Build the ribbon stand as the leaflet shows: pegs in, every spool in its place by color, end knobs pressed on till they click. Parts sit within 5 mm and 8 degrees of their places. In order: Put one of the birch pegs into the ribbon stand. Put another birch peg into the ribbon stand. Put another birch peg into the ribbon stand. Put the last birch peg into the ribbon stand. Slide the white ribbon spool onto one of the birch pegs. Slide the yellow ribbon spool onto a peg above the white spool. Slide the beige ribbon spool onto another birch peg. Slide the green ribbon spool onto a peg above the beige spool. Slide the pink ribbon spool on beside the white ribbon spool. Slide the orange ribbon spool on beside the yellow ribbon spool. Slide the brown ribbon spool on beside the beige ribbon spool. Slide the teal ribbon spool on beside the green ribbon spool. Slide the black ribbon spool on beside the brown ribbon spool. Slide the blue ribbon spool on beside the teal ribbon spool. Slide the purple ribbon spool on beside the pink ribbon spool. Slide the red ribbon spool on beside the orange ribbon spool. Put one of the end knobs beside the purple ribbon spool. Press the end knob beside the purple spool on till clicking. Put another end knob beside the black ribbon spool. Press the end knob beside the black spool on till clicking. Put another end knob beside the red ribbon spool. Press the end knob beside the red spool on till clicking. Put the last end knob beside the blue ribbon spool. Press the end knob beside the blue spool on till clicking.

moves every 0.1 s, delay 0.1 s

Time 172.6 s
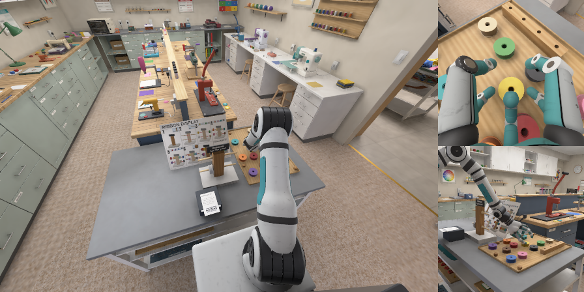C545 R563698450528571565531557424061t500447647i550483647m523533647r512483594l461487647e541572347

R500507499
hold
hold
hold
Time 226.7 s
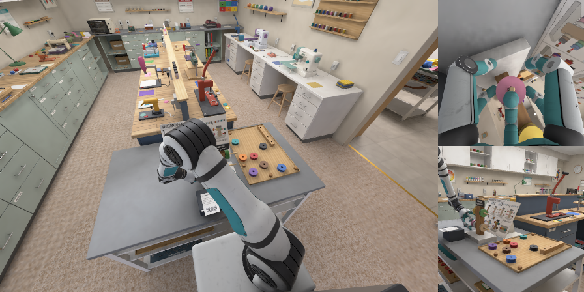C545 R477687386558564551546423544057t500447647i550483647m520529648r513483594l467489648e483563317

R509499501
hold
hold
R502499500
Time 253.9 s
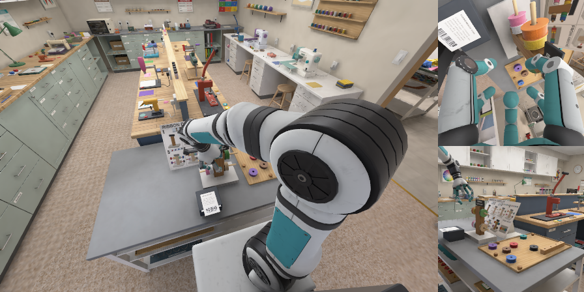C545 R501639366532592524580461545060t500447647i550483647m524533647r513483594l462487647e531530279

R553514511495508515500
R552516514496507515500
R551519517498507515500
R549521520500508516500
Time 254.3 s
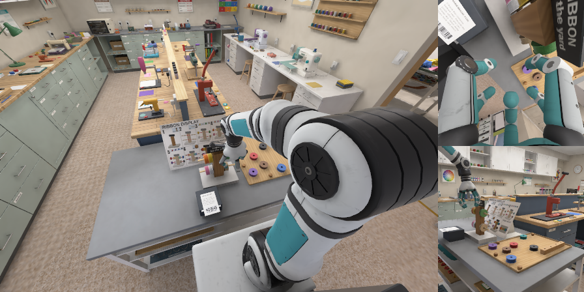C545 R523645371511599512591485538060t500447647i550483647m524533647r513483594l462487647e535530278

R545523523501508516500
R541525526502508516500
R538528527503508516500
R537528527505508516500
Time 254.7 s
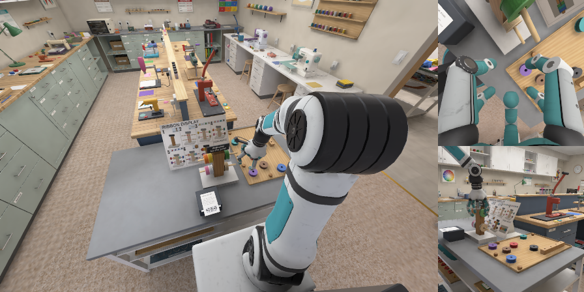C545 R542655381487598513596509526060t500447647i550483647m524533647r513483594l462487647e539532293

R535528526506508516500
R534528524507509516500
R532529522507509515500
R531529521508508515500
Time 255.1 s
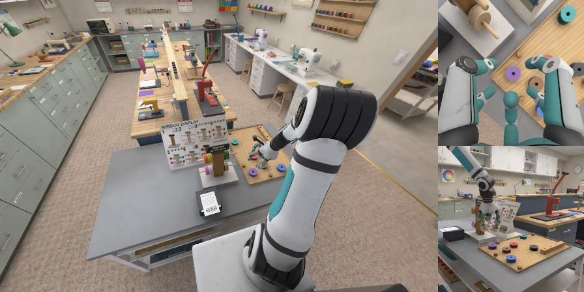C545 R557668393466591523594532515060t500447647i550483647m524533647r513483594l462487647e551540310

R530529520509508515500
R529529518510509514500
R526528515510509513500
R522525513509508512500
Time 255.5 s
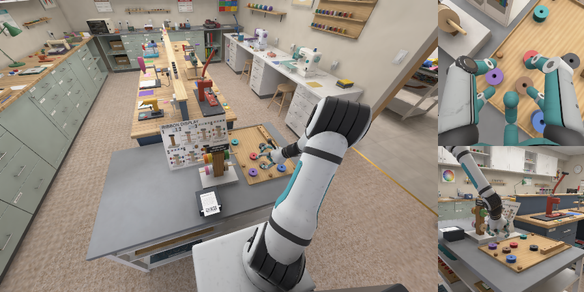C545 R569679401452579537587549509060t500447647i550483647m524533647r513483594l462487647e567553323

R516518509507506509500
R509511505505504506500
R504505502503502503500
R501502500
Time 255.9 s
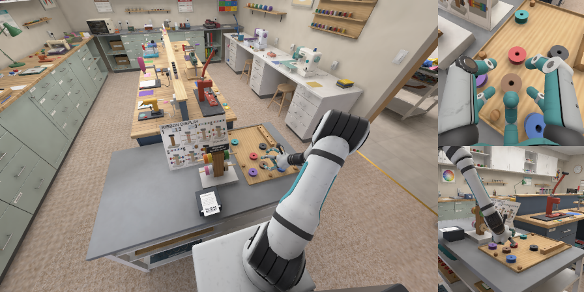C545 R578689407445565552579562506060t500447647i550483647m524533647r513483594l462487647e577565328

hold
R499499499501500500500
hold
hold
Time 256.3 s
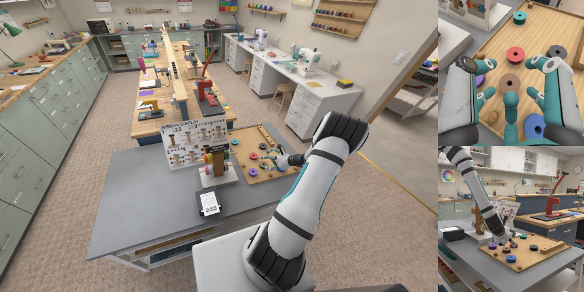C545 R578690408444564553578562507060t500447647i550483647m524533647r513483594l462487647e579566329

hold
hold
hold
R498499498
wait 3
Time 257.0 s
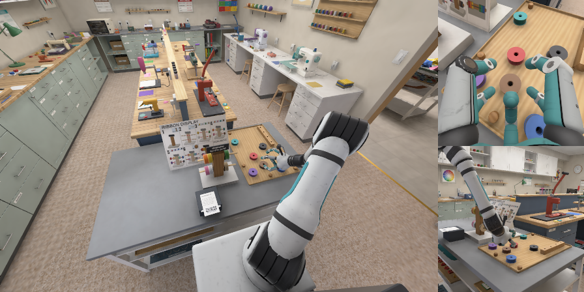C545 R578690407444564553578562507060t500447647i550483647m524533647r513483594l462487647e578566329

R492503504
R486508509
R487517508499501500500
R492523504
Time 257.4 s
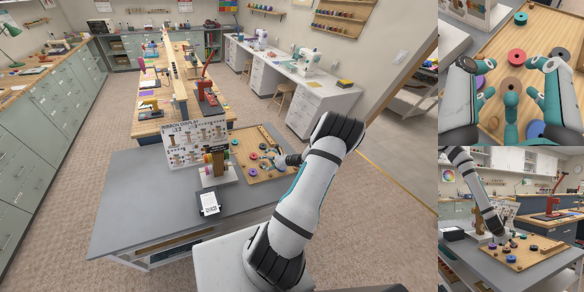C545 R575692410444564553578562507060t500447647i550483647m524533647r513483594l462487647e577567331

R497520502
R499514500
R499507499
hold
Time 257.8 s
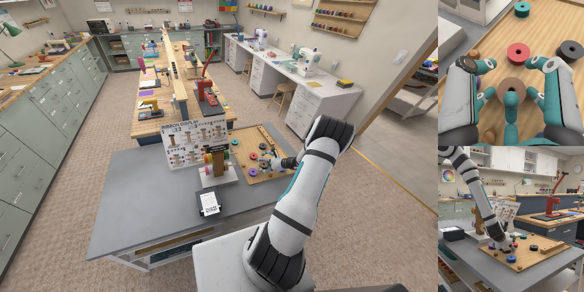C545 R573701411444564553578562506060t500447647i550483647m524533647r513483594l462487647e578573335

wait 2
Rm498497500l503501501
hold
Rm498497500
Rm498496500l504501500
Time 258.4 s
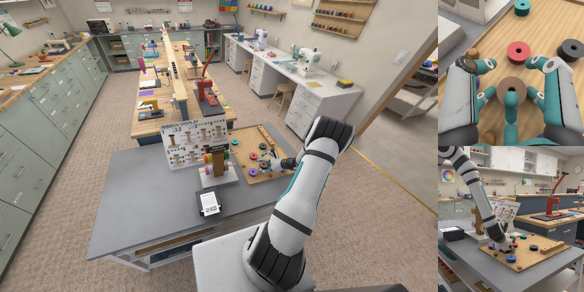C545 R573702411445564553578562506059t500447647i550483647m522531647r513483594l463488647e578573335

Rm498496500l504501500
Rm497496500l505502500
Rm496496499l505502499
Rm495495498l506503498
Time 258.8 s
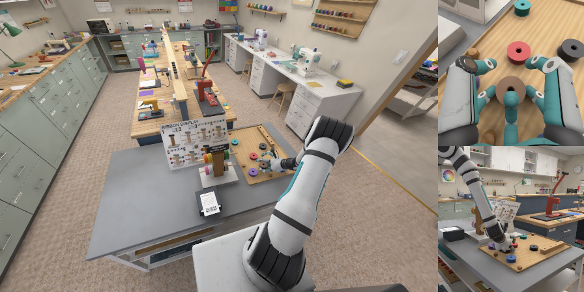C545 R573702411445564553578562506057t500447647i550483647m521529648r513483594l466488648e578573335

hold
Rm495496498l506504498
Rm494496498
Rl506505498
R500498499
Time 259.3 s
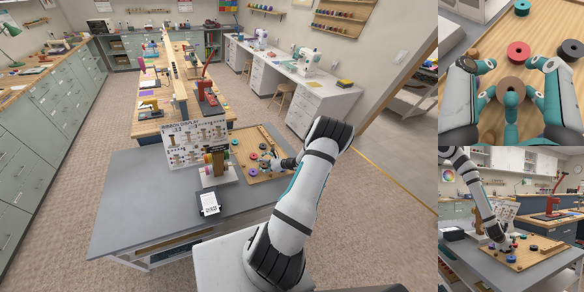C545 R573702411445564553578562506057t500447647i550483647m521528648r513483594l466489648e578573335

R500491499
R500483499
R499480499
R499483498
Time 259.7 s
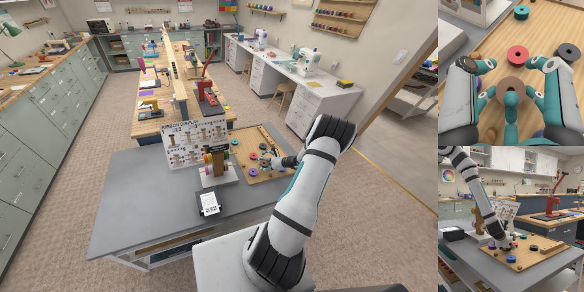C545 R573697411445564553578562506057t500447647i550483647m521528648r513483594l466489648e578571334

R499489499
hold
hold
R500499499
R500498499
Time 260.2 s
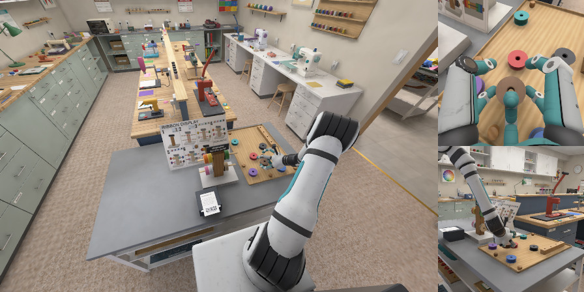C545 R573694411445564553578562506057t500447647i550483647m521528648r513483594l466489648e576568332

R499491498499501501500
R497484497498502503500
R494483494495504506500
R491486492492506509500
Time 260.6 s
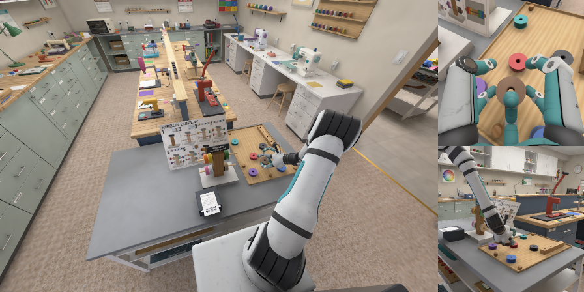C545 R572690410444564552576565502057t500447647i550483647m521529648r513483594l466489648e575565331

R489490492490508511500
R489493492489508512500
R489494492489508512500
R490494492489508512500
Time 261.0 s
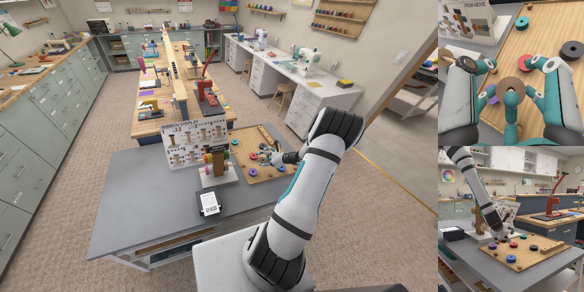C545 R567686407439562549563576483057t500447647i550483647m521529648r513483594l466490648e574562329

R490495491489508512500
R490495491489508512500
R489496492489508512500
R489495492489508512500
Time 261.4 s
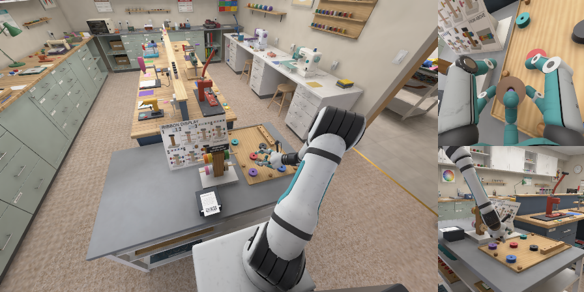C545 R564684404435559547548581465057t500447647i550483647m521529648r513483594l466490648e573561328

R490496492489508511500
R490496492489507511500
R490495492489507512500
R491496492489508512500
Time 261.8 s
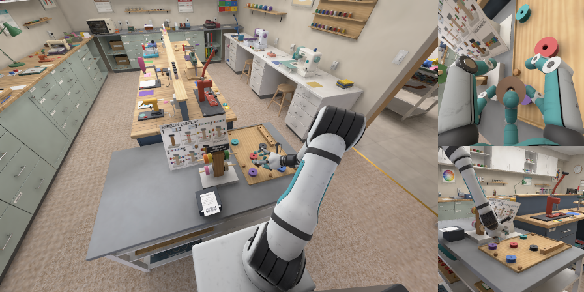C545 R558682401430555545526579444057t500447647i550483647m521529648r513483594l466490648e573561328

R491496492489508512500
R490497492489507511500
R490497492489507511500
R490498492488507512500
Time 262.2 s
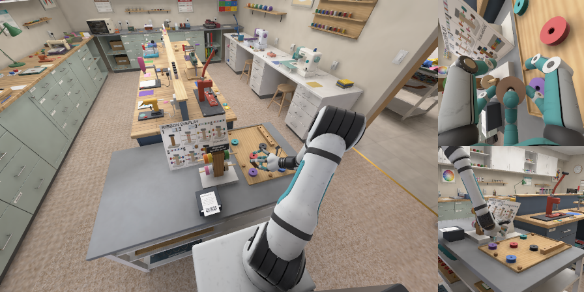C545 R554681398426550545505571430057t500447647i550483647m521529648r513483594l466490648e573561328

R491498492488507512500
R491499493488507511500
R491499493488507511500
R491499492489507512500
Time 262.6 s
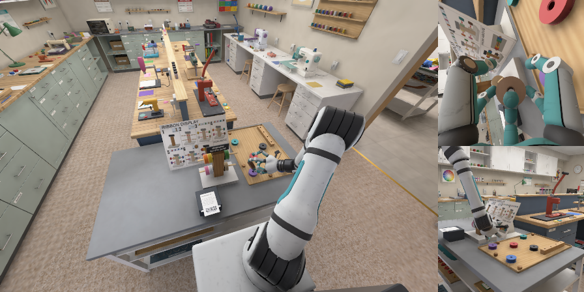C545 R550681395423545545485556418057t500447647i550483647m521529648r513483594l466490648e573561329

R491500492489507512500
R491500492488507511500
R491499493489506511500
R492499493490506510500
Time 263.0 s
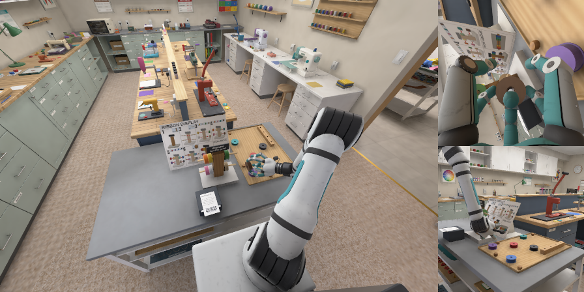C545 R546681392420540546470539413057t500447647i550483647m521529648r513483594l466490648e574563329

R495499495492504507500
R497499497495503504500
R498500498498502503500
hold
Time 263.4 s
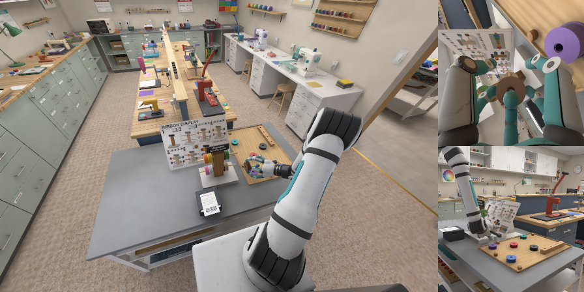C545 R544680391419536547460524412057t500447647i550483647m521529648r513483594l466490648e574563330

R500499499500500500500
hold
hold
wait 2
R496504507501500501500
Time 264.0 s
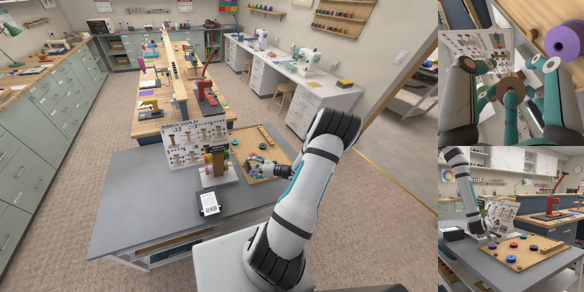C545 R544681390419535547459523412057t500447647i550483647m521529648r513483594l466490648e574563330

R491510516502500502500
R485515523503500503500
R481515524504501503500
R481510514503501502500
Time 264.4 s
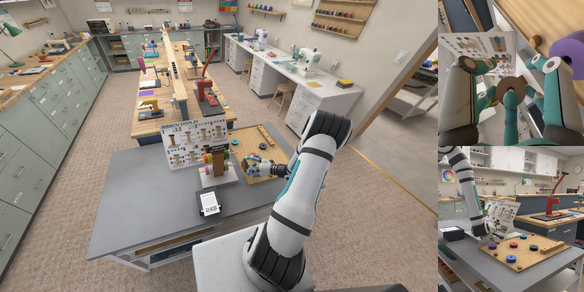C545 R540685397418532548458524412057t500447647i550483647m521529648r513483594l466490648e573569336

R483503503
R486499498
R487499496
R486499495
